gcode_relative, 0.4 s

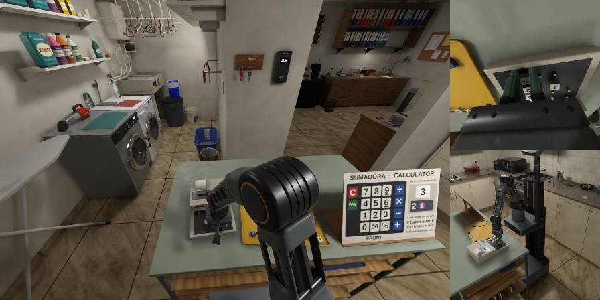R 393 152 52, 1 0 -100, -6 100 0, 18. Base. Camera 28 159 702, 82 -7 -57, -9 -100 0

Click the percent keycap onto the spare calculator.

G91 G1 X0.0 Y0.0 Z0.0 A0.0 B0.0 C0.0 S32.9
